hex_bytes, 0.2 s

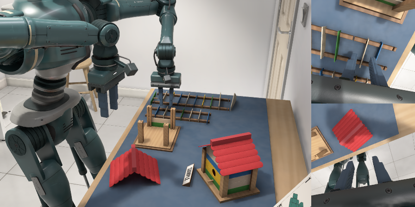R -130 433 856, 0 100 0, -39 0 -92, 40. L 36 607 1250, 1 100 0, -98 1 20, 27. Base. Camera 1513, 0 44 90, 100 1 0

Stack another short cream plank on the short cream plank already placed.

800800800800800800A358008028727FC802877C14800800800
